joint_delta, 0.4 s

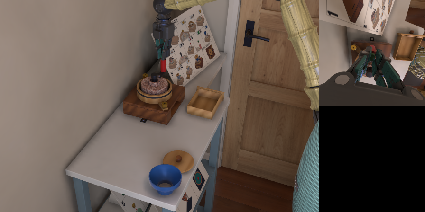R joints 155 23 -12 83 -16 -67 101, 744 -556 220, 0 1 -100, -90 44 0, 13. Torso joints 527. Camera 504 1055 1158, 13 -79 -60, -99 -16 0

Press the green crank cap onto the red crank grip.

R497500500503500506500487
